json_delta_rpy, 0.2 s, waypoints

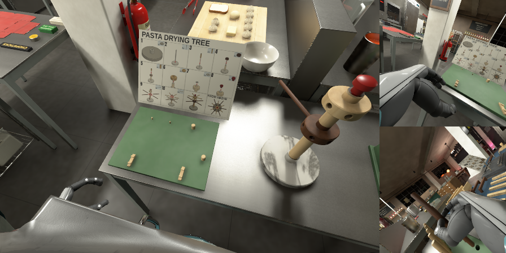R 411 -610 179, 91 42 -1, 42 -91 3, 0, tips 18 35 106, 19 56 108, 7 44 65. L 203 324 61, 60 -62 -50, -71 -70 1, 54, tips 15 -12 124, 21 -81 125, 4 -81 125. Base. Camera 114 19 635, 56 16 -81, 27 -96 0

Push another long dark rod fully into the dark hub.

{"right": {"position": {"x": -30.3, "y": 27.3, "z": 34.6}, "rotation": {"roll": -2.7, "pitch": 0.2, "yaw": -2.0}, "thumb": {"thumb_x": 0.4, "thumb_y": 6.7, "thumb_z": -2.7}, "index": {"index_x": 1.1, "index_y": -6.9, "index_z": -3.6}, "middle": {"middle_x": 0.0, "middle_y": 0.0, "middle_z": -1.5}}, "left": {"position": {"x": -0.5, "y": 0.3, "z": 0.0}, "thumb": {"thumb_x": 0.3, "thumb_y": -0.3, "thumb_z": 0.0}, "middle": {"middle_x": 0.1, "middle_y": -0.3, "middle_z": 0.0}}, "base": {"forward": -0.1, "left": 0.0, "turn_left": 0.0}}
